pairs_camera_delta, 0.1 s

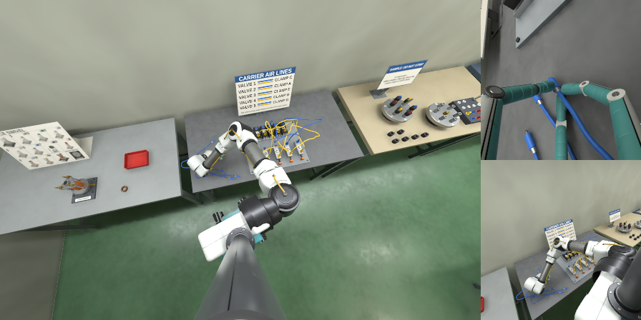R -129 -79 1233, 51 -33 79, -41 72 56, 8, tips 0 -16 201, 6 4 199, -6 5 200. Base. Head -28 69. Camera 1141, 0 -36 -93

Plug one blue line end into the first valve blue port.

position x=+0 y=+0 z=-1 grip=-8 thumb thumb_x=+0 thumb_y=+10 thumb_z=-3 index index_x=-1 index_y=-1 index_z=+0 middle middle_x=+2 middle_y=-4 middle_z=-2
